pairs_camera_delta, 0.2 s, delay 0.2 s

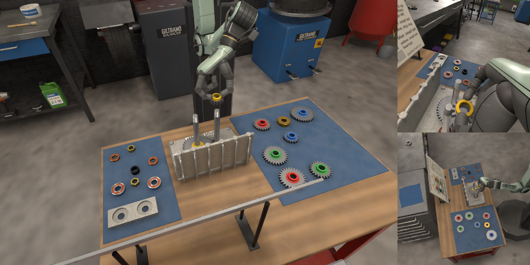R 58 -112 743, 16 92 36, -97 21 -10, 14, tips 22 33 129, 24 77 131, 8 54 76, -14 52 68. Base. Camera 666, -6 -71 -70

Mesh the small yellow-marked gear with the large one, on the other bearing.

position x=-6 y=+2 z=+2 rotation rx=+0.0 ry=+0.3 rz=+0.9 grip=-14 thumb thumb_x=+1 thumb_y=+13 thumb_z=-6 index index_x=+2 index_y=-15 index_z=-7 middle middle_x=+0 middle_y=-1 middle_z=+1 ring ring_x=+0 ring_y=-1 ring_z=+0 | base forward=+0 left=+0 turn_left=+0.0
